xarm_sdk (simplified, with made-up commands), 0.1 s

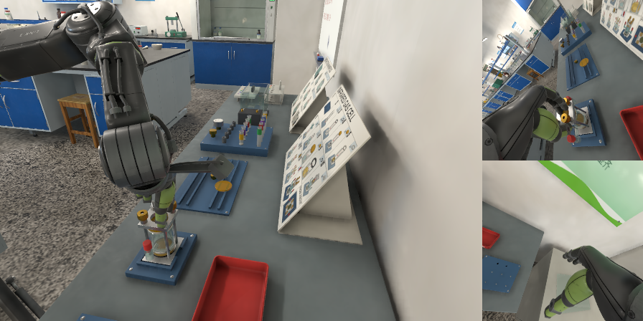R 502 -149 423, 0 0 -100, 100 0 0, 96, tips 15 -12 123, 21 106 124, 4 106 125, -13 107 122, -28 104 102. L 486 245 135, -14 1 -99, 54 -84 -9, 25, tips 14 -27 125, 24 -66 125, 6 -67 125, -10 -40 66, -22 -40 58. Base. Camera 787 -55 467, -38 79 -48, 90 44 1
right.set_servo_cartesian([501.7, -149.1, 423.3, -179.8, 0.0, 90.0])
right.set_gripper_position(850)
right.move_thumb(14.9, -12.0, 123.1)
right.move_index(21.1, 105.6, 124.2)
right.move_middle(3.9, 106.3, 125.3)
right.move_ring(-12.5, 106.7, 121.6)
right.move_little(-28.1, 104.4, 102.2)
left.set_servo_cartesian([485.8, 245.2, 135.0, -174.7, 6.5, 33.4])
left.set_gripper_position(218)
left.move_thumb(14.5, -26.8, 124.7)
left.move_index(23.9, -66.4, 125.2)
left.move_middle(6.3, -66.5, 125.2)
left.move_ring(-10.1, -40.5, 65.6)
left.move_little(-21.7, -40.0, 58.5)
base.move(0.0, 0.0, 0.0)

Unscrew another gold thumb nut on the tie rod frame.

right.set_servo_cartesian([501.7, -149.0, 423.3, -179.8, -0.1, 90.0])
left.set_servo_cartesian([485.9, 244.9, 136.9, -174.9, 6.4, 22.9])
left.set_gripper_position(213)
left.move_thumb(14.7, -27.1, 124.2)
left.move_index(23.8, -66.4, 125.2)
left.move_middle(6.3, -65.8, 125.0)
left.move_ring(-10.1, -40.5, 65.3)
left.move_little(-21.0, -39.8, 59.3)
base.move(0.0, -0.1, 0.0)
